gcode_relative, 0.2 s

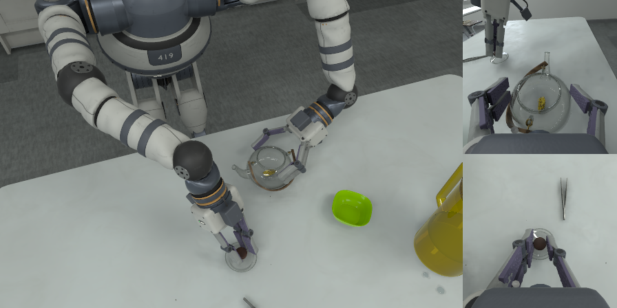R 652 20 49, 43 25 -87, 50 -87 0, 24. L 470 154 56, 22 -84 -49, -97 -21 -9, 105. Camera 919 -94 744, -58 20 -79, 32 95 0

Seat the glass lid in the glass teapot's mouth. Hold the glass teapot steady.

T1 G91 G1 X-8.5 Y7.4 Z27.0 A0.0 B0.0 C0.0 S19.0
T2 G91 G1 X0.0 Y0.0 Z0.0 A0.0 B0.0 C0.0 S103.0
